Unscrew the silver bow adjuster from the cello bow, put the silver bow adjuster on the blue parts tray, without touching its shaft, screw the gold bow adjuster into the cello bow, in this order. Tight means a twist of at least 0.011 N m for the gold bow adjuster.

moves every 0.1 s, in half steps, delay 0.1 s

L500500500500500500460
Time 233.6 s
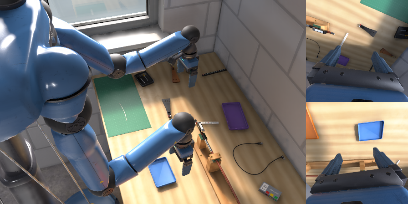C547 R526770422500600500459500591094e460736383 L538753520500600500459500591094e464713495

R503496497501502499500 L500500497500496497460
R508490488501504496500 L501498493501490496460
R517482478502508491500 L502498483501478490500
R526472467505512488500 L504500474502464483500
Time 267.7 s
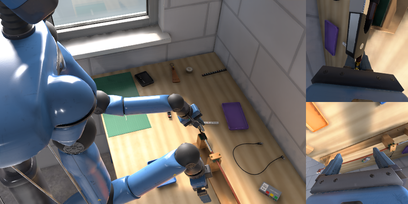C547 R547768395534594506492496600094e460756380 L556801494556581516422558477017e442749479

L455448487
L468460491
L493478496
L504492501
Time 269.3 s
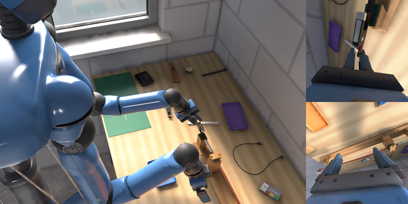C547 R546768395534594506492496600094e460756380 L555798494554582517421557477018e444748479

L519536506
L493518499
L473488492
L460460488
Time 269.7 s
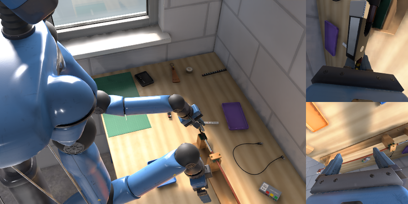C547 R547768395534594506493496600094e460756380 L557802494555582517422558477017e444748479

L451448486
L452446484500500500500
L480456493
L511472502
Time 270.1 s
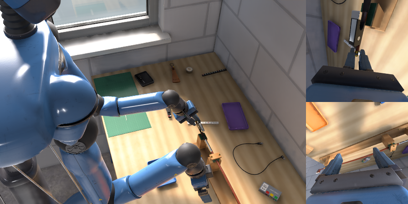C547 R547768395534594506492496600094e460756380 L550793492555582517421557477017e438751478

L526498507
L526522507
L509528502
L487526497
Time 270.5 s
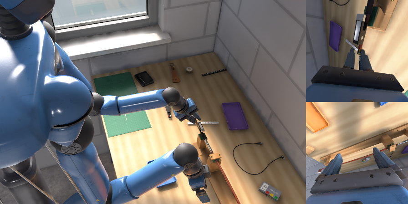C547 R546768395534594506492496600094e460756380 L552794493555582517422558477016e441750478

L474504493
L474480493
L481474494
L493474496
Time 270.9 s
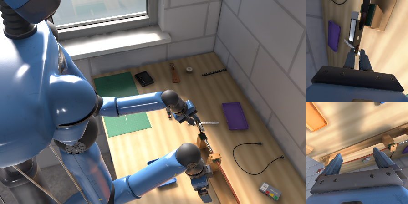C547 R548769395534594506493496600094e461756380 L550793492555582517422557477017e437751478

L500484500
hold
hold
hold
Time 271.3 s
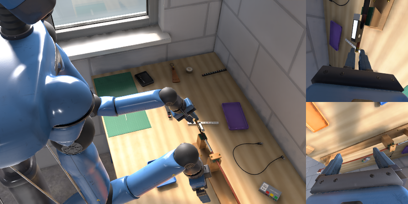C547 R546768395534594506492496600094e460756380 L549790492555582517422558477016e437751478

hold
hold
L499498499
hold
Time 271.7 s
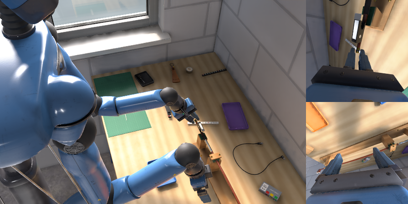C547 R547768395534594506492496600094e460756380 L549790492555582517421557477016e438751478

hold
L501500499
hold
hold
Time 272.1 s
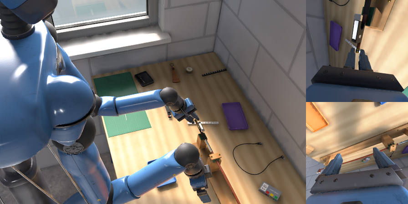C547 R547768395534594506492496600094e460756380 L549790492555582517421557477016e438751478

hold
L493492499
L487484499
L477470499
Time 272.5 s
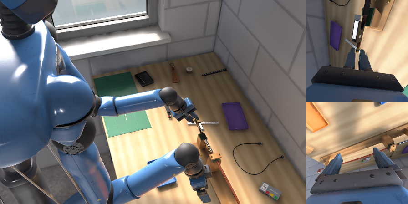C547 R547768395534594506492496600094e460756380 L548789492555582517422557477016e437751478

L469456499499500499540
L460448499497500500540
L459446501500500500540
L469458502501500501540
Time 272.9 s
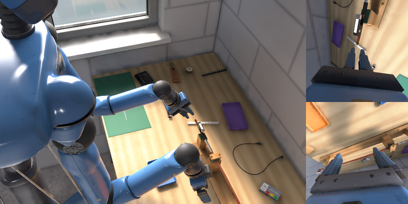C547 R547768395534594506492496600094e460756380 L539777491556582516422558477023e431753478

L480474501501500501540
L492488500500500500530
hold
hold
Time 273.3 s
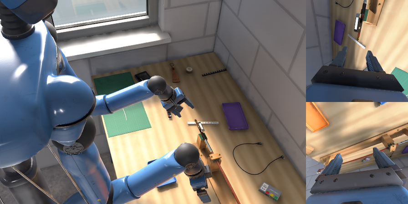C547 R547768395534594506492496600094e460756380 L538774492555582516422558477060e430753478

hold
hold
hold
hold
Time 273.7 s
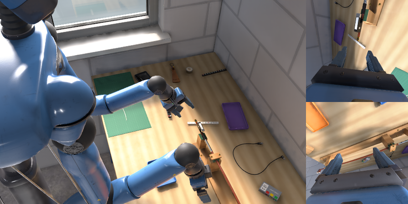C547 R547768395534594506492496600094e460756380 L538774492555582516422558477060e430753478

hold
hold
hold
hold
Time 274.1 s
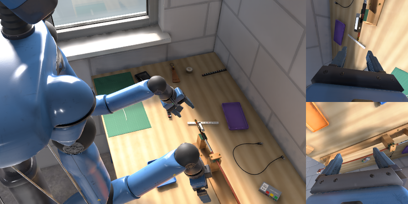C547 R547768395534594506492496600094e460756380 L538774492555582516422558477060e430753478

done
